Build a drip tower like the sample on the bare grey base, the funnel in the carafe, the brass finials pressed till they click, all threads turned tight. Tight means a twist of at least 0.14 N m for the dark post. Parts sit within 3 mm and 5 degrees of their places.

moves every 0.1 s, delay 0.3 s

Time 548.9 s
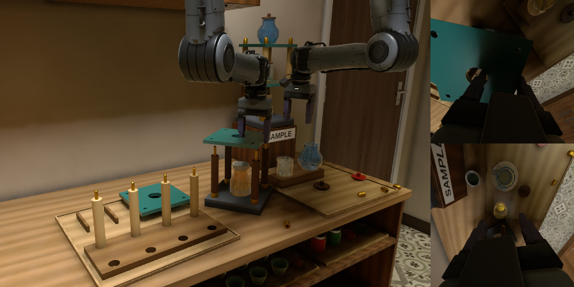C516 R574565551500600500577500436072e608503469 L532573509500600500593500463068e495506427

L499505500
L499504500
L500502500
hold
hold
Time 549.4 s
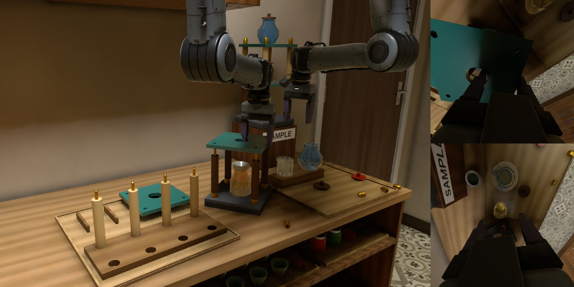C516 R574565551500600500577500436072e608503469 L533576509500600500593500463068e496506427

hold
L500505501
L500512501
L500514500
L500512500
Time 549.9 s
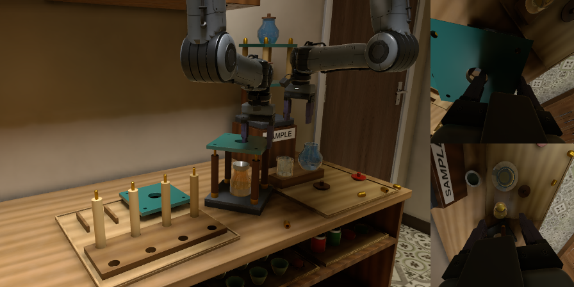C516 R574565551500600500577500436072e608503469 L533577509500600500593500463068e496506428

L500507500
hold
hold
L500501499500500500517
hold
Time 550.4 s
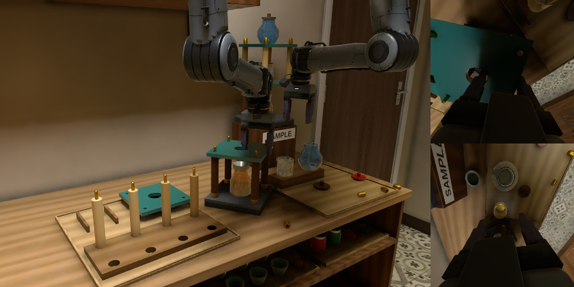C516 R574565551500600500577500436072e608503469 L533582509500600500593500463068e497506429

hold
hold
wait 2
R497504498500493500504 L500491500500500500465
R494512496500484500500 L497481500500499500500
R489528494500470500500 L487473497500494500500
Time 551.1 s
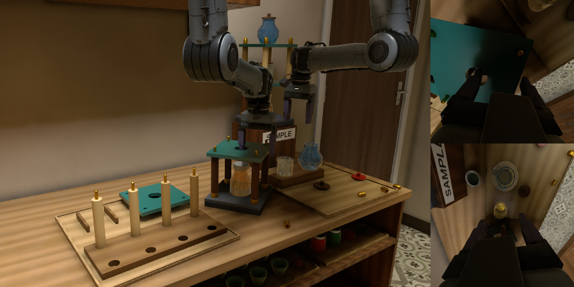C516 R574565551500600500577500436072e608503469 L533582509500600500593500463085e497506428

R486542492500458500500 L474471494500490500500
R484548490500453500500 L459482491500487500500
R485547491500455501500 L448494489500484500500
R489538493500468501500 L443500488500482500500
R494526496500483500500 L443501488500482500500
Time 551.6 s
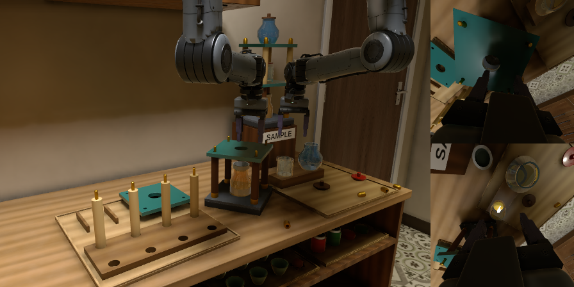C516 R568582547500600500600500493076e605504469 L522570507500600500597500476050e492506421

R498512499500493500500 L444500488500482500500
L444500488500481501500
R500500500 L444500488499481501500
L443500489500481500500
L444500489500482500500
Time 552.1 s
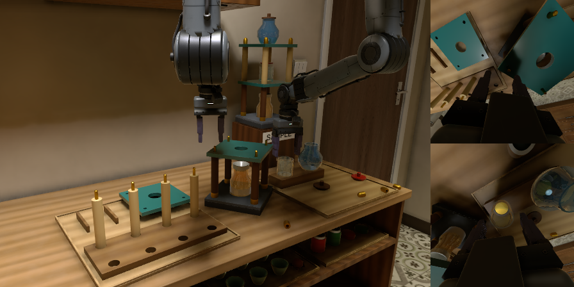C516 R565595545500600499596500526076e605505472 L491570500501600501599499511050e494505410

L445501488500483501500
L448505489500485501500
L454510491500488501500
L471515495500491501500
L488517498500495500500
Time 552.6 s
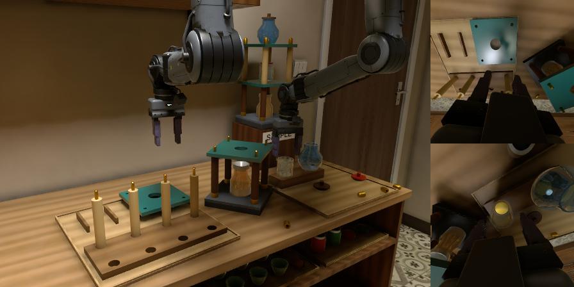C516 R565595545500600499597500526076e605505472 L457572493501600501589499546050e499506413

L498512499
hold
hold
hold
hold
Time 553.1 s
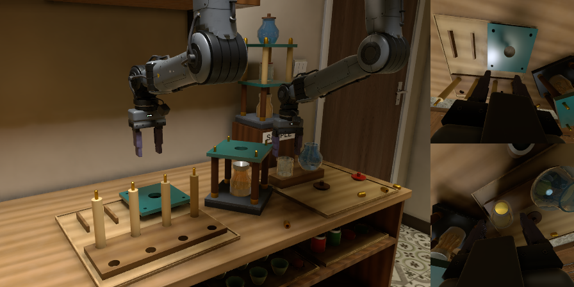C516 R565595545500600499597500526076e605505472 L452577492501600501586499551050e499506417

hold
R501500500 L500500501
hold
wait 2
R499507500
R498515500501500500500
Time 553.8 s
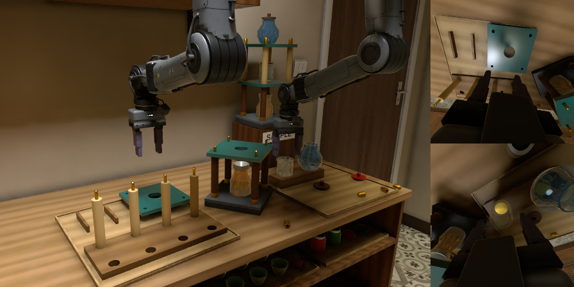C516 R565595545500600499597500526076e605505472 L452577492500600501586499551050e499506417

R498521499
R499523499
R500519500
R500512501
hold
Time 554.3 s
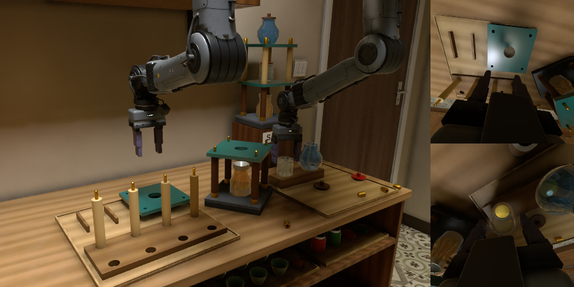C516 R564603545500600500597500526076e603505475 L452577492500600501586499551050e499506417

R500501500
R500501500500500500475
hold
hold
R500499500
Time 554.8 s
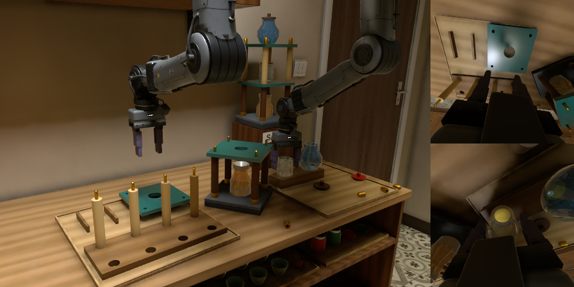C516 R564607545500600500597500526076e602506477 L452577492500600501586499551050e499506417

hold
hold
hold
R500500500500500500492
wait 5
R500494500
R500488500
R500482499
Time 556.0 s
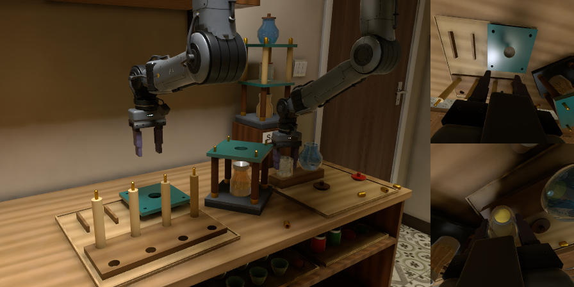C516 R564607545500600500597500526057e602506477 L452577492500600501586499551050e499506417

R500474500500499500500
R500459501500493500500
R500446500500486500500
R497441498500481500500 L501500500
R492442494500479500500
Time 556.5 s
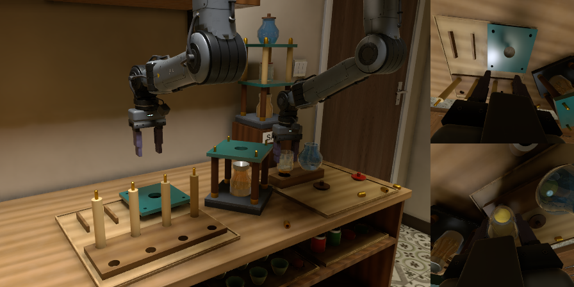C516 R564596545500600500596500528057e606504472 L452577492500600501586499551050e499506417

R480449487500478500500
R468459478499477500500
R458474472499476500500
R451487469500476500500
R449495467500477500500
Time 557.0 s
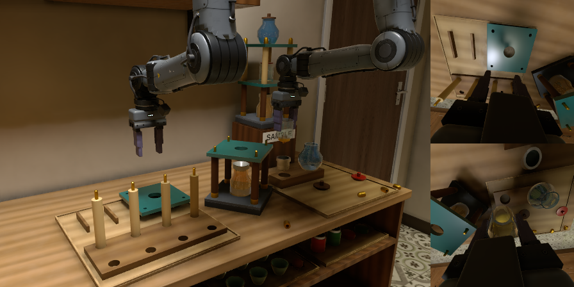C516 R558566541499600501579500561057e612503468 L452577492500600501586499551050e499506417

R449499466500478500500
R450500467499480501500
R455501470499483501500
R466504477500488500500
R480507486500493500500
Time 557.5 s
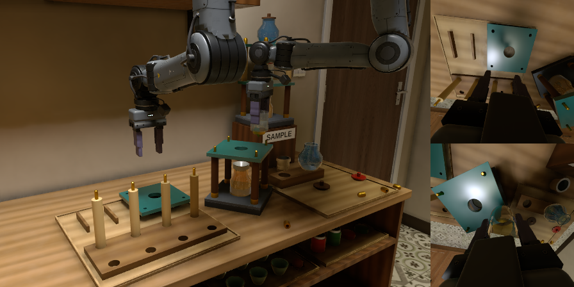C516 R531561523500600501546499589057e609505480 L452577492500600501586499551050e499506417

R491505494
hold
hold
hold
R505503498
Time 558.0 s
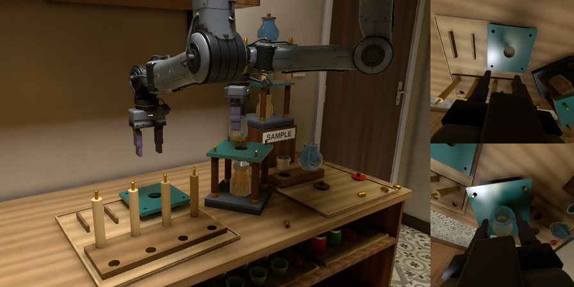C516 R518563515500600500531500595057e604506484 L452577492500600501586499551050e499506417

R509507497
R508507497
R504506499
R501506500
R500507500
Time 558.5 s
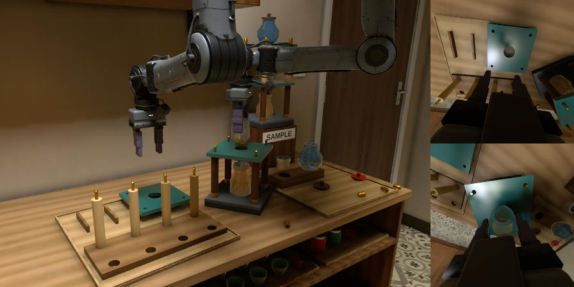C516 R521565514500600500531500595057e606506484 L452577492500600501586499551050e499506417

R500509500
R500511500
R500507500
R500502500
hold
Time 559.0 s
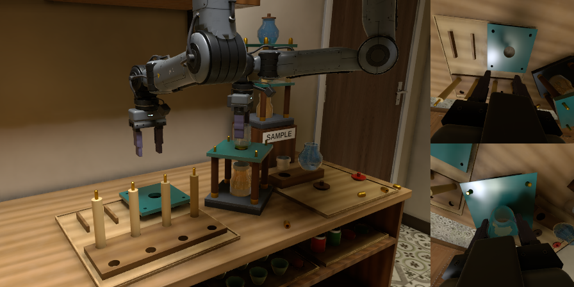C516 R521570513500600500531500595057e607506485 L452577492500600501586499551050e499506417

hold
R500503500
R500507500
R500505500
hold
hold
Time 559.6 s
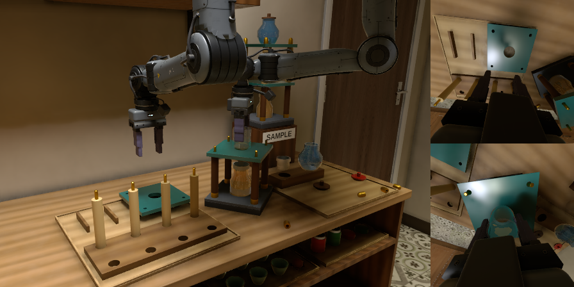C516 R521572513500600500531500595058e607506486 L452577492500600501586499551050e499506417

R500502500500500500519
hold
hold
hold
hold
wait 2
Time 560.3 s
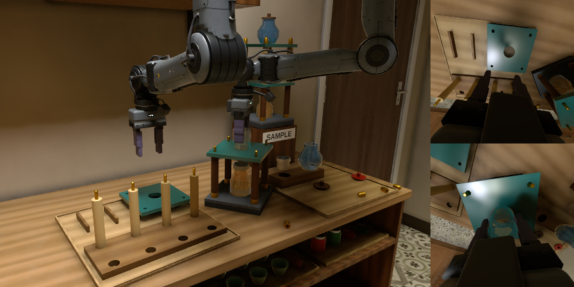C516 R521572514500600500531500595058e607506486 L452577492500600501586499551050e499506417

hold
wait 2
R500494500
R500487500
R500479500
R501472502500501501500
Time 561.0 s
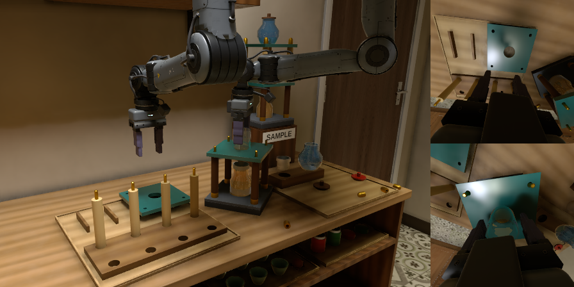C516 R521572514500600500531500595076e607506486 L452577492500600501586499551050e499506417

R509468513501506502500
R518472527502510504500
R526491539502513505500
R530511545502515505500
R532519548504516506500
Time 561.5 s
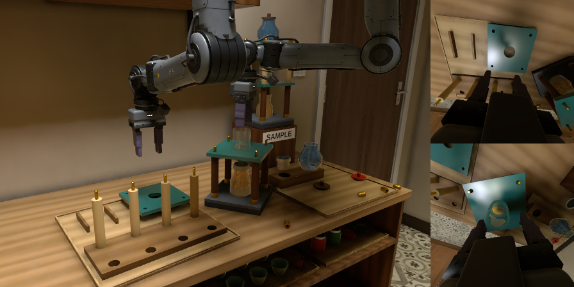C516 R525557520496600502539500592076e609505480 L452577492500600501586499551050e499506417

R532520549505517506500
R532520549505517506500
R532520549505518506500
R533520549506518505500e495501503
R533520550507518505500e497502510
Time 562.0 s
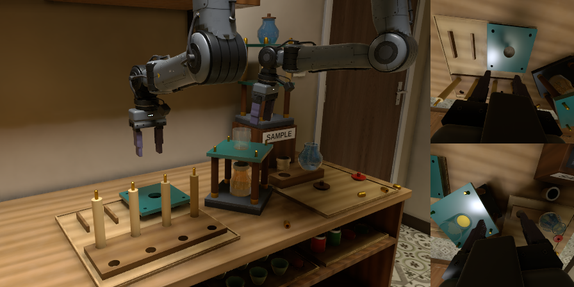C516 R543566546487598511565501576076e610504472 L452577492500600501586499551050e499506417

R533520551507518505500
R532522548507517504500
R529529544507516503500
R527537540506516503500
R520545530506515503500
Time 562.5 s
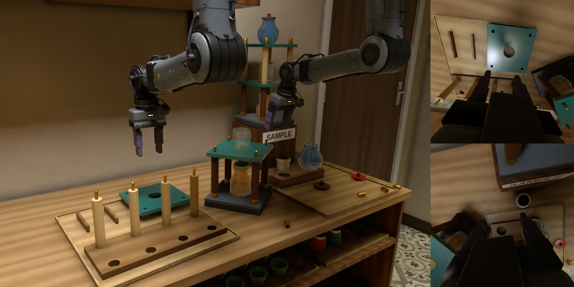C516 R562577572484595527587500550076e606505477 L452577492500600501586499551050e499506417

R512548520506512502500
R506540509504508501500
R502527503502505500500
R501514501
hold
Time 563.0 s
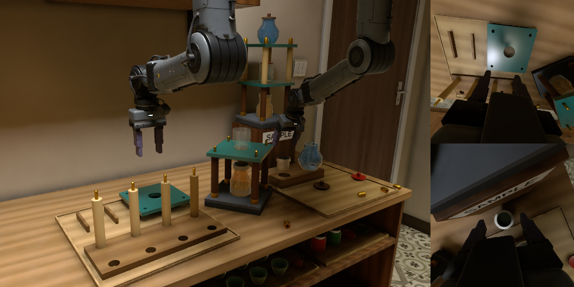C516 R572600587488591540596501528076e603506489 L452577492500600501586499551050e499506417

hold
R499500499
hold
hold
hold
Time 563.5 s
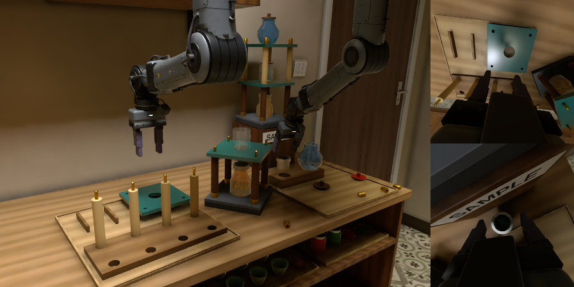C516 R572603587489591541597500526076e602506491 L452577492500600501586499551050e499506417

R499500500
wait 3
R499509499
R498517499
R499517499501500500500
R500513500
R501508499
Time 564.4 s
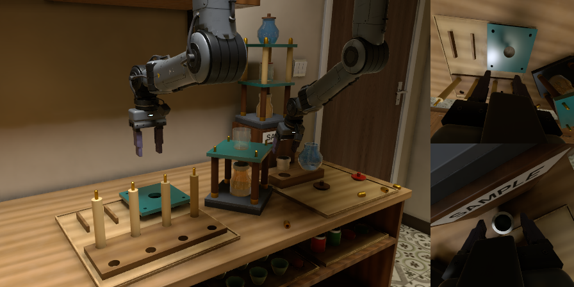C516 R571606586489591540597500526076e601506493 L452577492500600501586499551050e499506417

hold
hold
R500500500500501500475
R500500500
R500500500500500500500
hold
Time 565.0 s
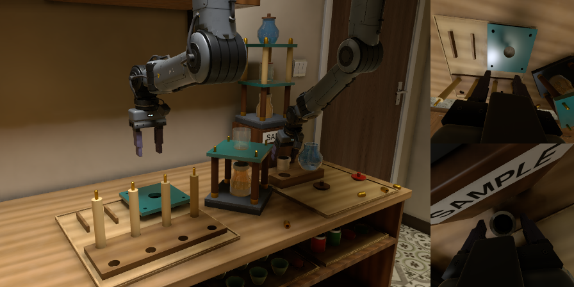C516 R571611586489590541597500526076e600506495 L452577492500600501586499551050e499506417

hold
hold
R500500500
hold
R500500500500500500494
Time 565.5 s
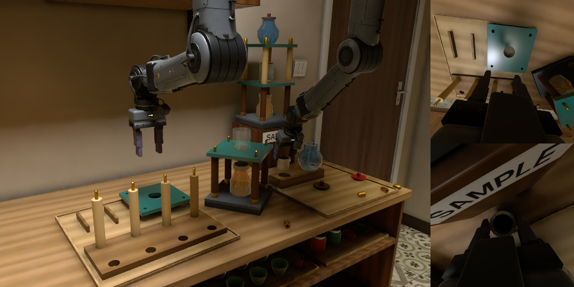C516 R571611586489590541597500525057e600506495 L452577492500600501586499551050e499506417

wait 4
R500500501
hold
hold
hold
R500489499500499500500
R497478496500497500500
R488470483500494500500
R478465470500490500500
R473463461500487500500
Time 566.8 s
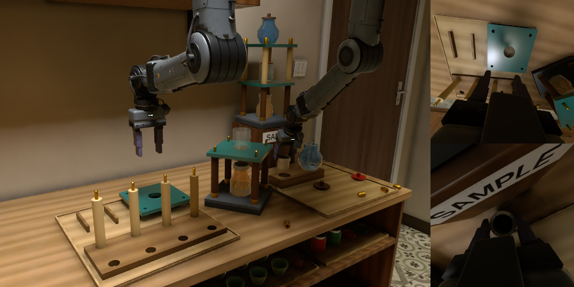C516 R571607586489590541596500526057e601506491 L452577492500600501586499551050e499506417

R472461460500485500500
R472460460500484500500
R471461459500483501500
R470461458500482501500
R470461459500482500500
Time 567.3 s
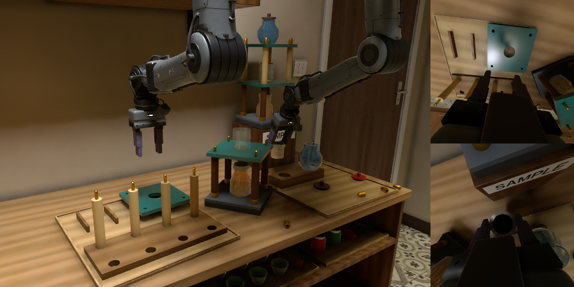C516 R558587568480591538588499547057e609504471 L452577492501600501586499551050e499506417

R471461459500482500500
R471461459500482500500
R472461459500483500500
R472461459500483500500
R471461459500483500500
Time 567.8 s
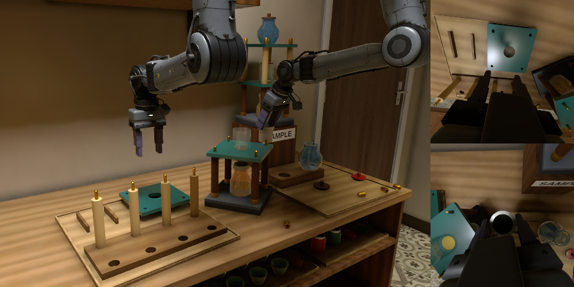C516 R542565546469590529568500574057e618499461 L452577492500600501586499551050e499506417

R471463459500484500500
R471472459500486501500
R474486462499488501500
R483504475499491500500
R493516489500495500500
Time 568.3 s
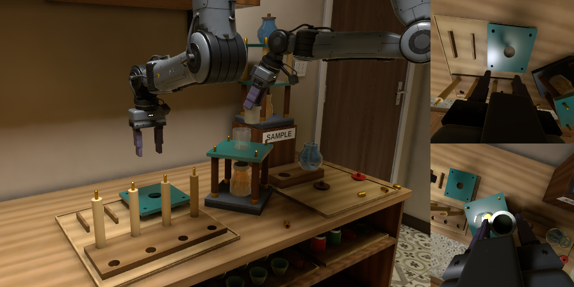C516 R526544523461590519542499591057e628499472 L452577492500600501586499551050e499506417

R498513496
R500505500
hold
hold
R500502500
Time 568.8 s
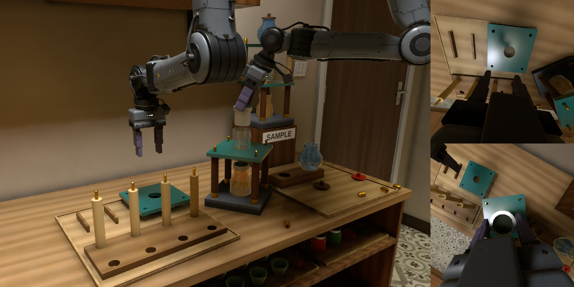C516 R520547514459590514531500595057e627500474 L452577492500600501586499551050e499506417

R500504501
R500505501499500500500
R500505500
R499506499
R500506501
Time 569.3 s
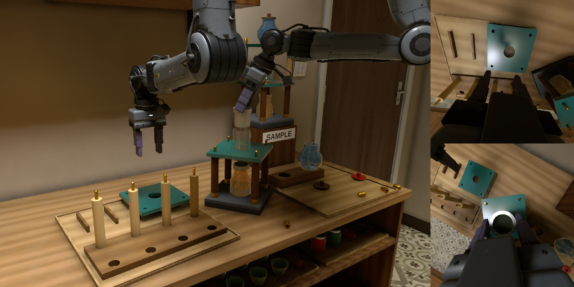C516 R520548514459590514531500595057e626500472 L452577492500600501586499551050e499506417

R500505501
R500504500
R500502500
hold
hold
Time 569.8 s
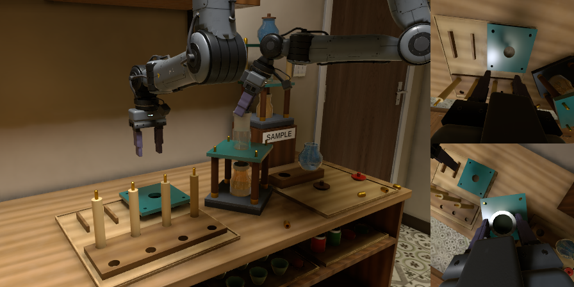C516 R520551514459590513531500595057e626500471 L452577492500600501586499551050e499506417

R501507500
R501513500
R500515499
R500514500
R500514500
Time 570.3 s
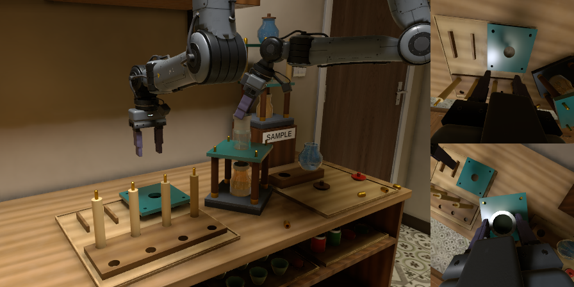C516 R520555514459590513531500595057e626500470 L452577492500600501586499551050e499506417

R500514499
R500508500
hold
hold
hold
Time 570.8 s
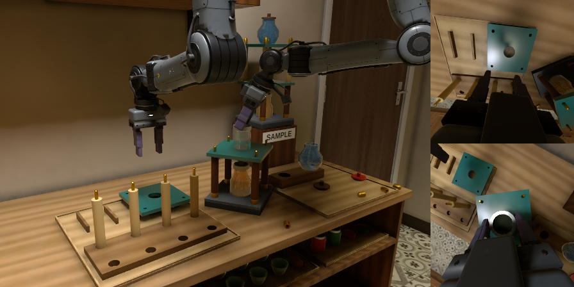C516 R520561514459590513531500595057e625500470 L452577492500600501586499551050e499506417

R500501500500500500519
hold
hold
hold
hold
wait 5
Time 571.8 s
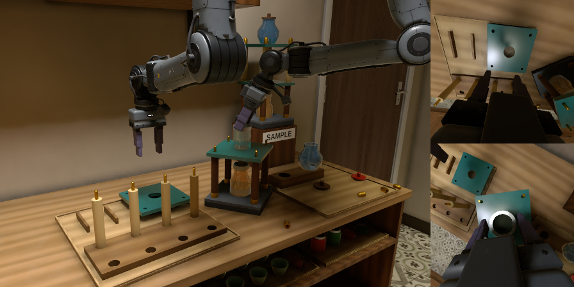C516 R520562514459590513531500595076e625500470 L452577492500600501586499551050e499506417

R500492500500500500460
R503483500500501499500
R514477505500505498500
R526477511499509497500
R541495516498512496500
R550516519498514496500
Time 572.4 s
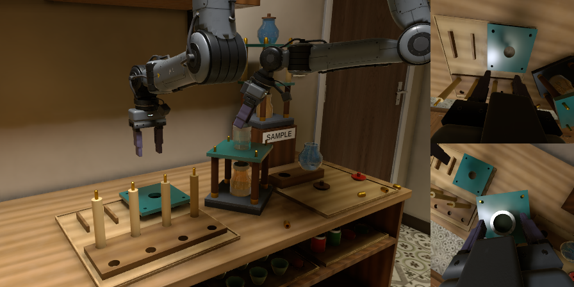C516 R522557514460591514533500594066e628499471 L452577492500600501586499551050e499506417

R554526521498515495500
R554528522497516495500
R554528522496517495500
R555527520496518495500
R555526521496519495500
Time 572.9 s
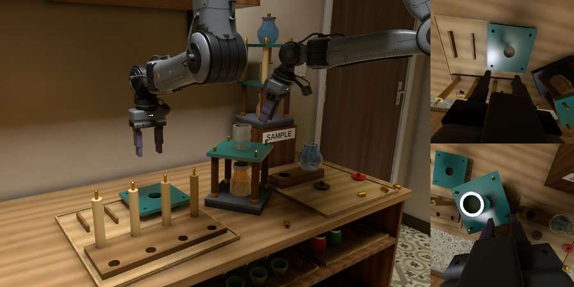C516 R547560524472594519556500583036e632492458 L452577492501600501586499551050e499506417

R555526521496519495500
R554526520495518496500
R554527520495518496500
R553526520495518496500
R554526520494518497500
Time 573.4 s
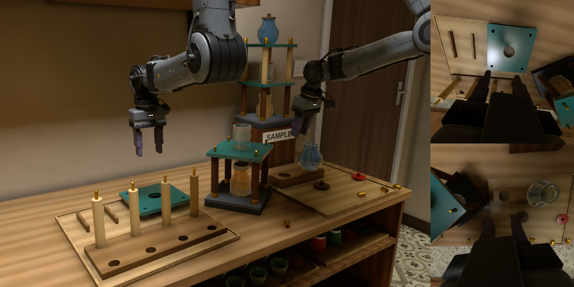C516 R577576535487597518581500559036e623493450 L452577492500600501586499551050e499506417

R554526519494518498500
R553526520495517498500
R553525520495516498500
R553525520495515498500
R551524519495514498500
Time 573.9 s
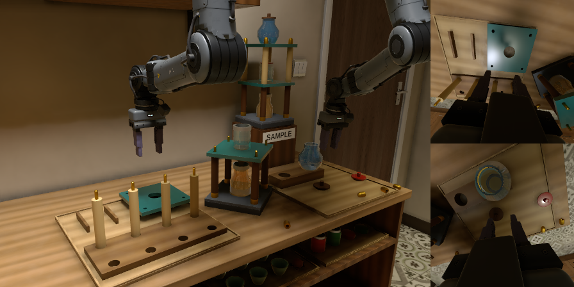C516 R607591546496599510596501528036e615500462 L452577492500600501586499551050e499506417

R547523517496512499500
R534520512497509499500
R520516507498505499500
R508509503
hold
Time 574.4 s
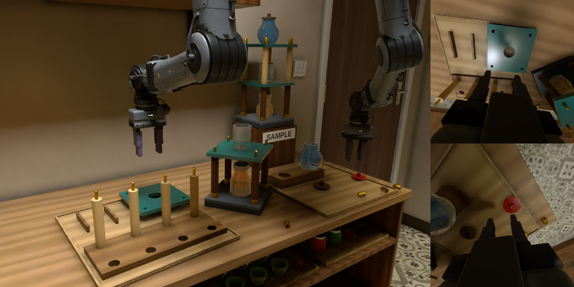C516 R635604555500600501600500502036e619503483 L452577492500600501586499551050e499506417

R500500499500500500500
hold
R500501500
R500507500
R499513499
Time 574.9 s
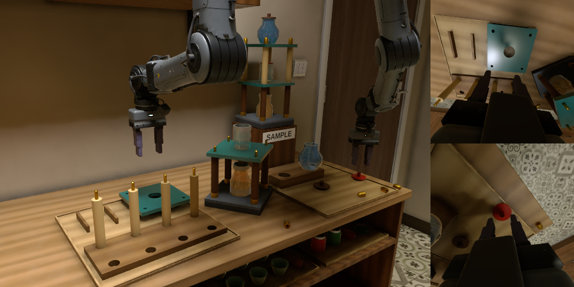C516 R638608557500600500600500499036e620503485 L452577492500600501586499551050e499506417

R499518499
R499520500
R500516501
R500511500
R500505499
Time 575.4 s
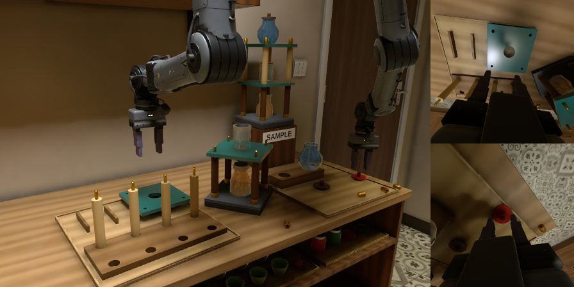C516 R638614556500600500600500499036e621503490 L452577492500600501586499551050e499506417

hold
R501500500
R500500500500500500464
hold
hold
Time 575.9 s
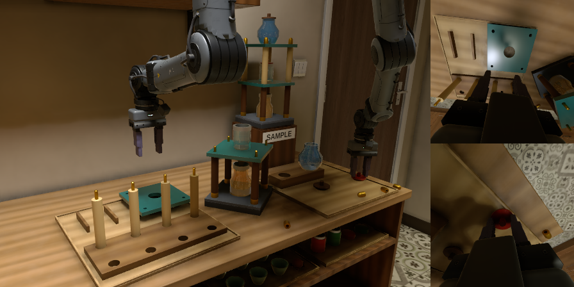C516 R638618556500600500600500499036e621503493 L452577492500600501586499551050e499506417

hold
hold
hold
hold
hold
hold
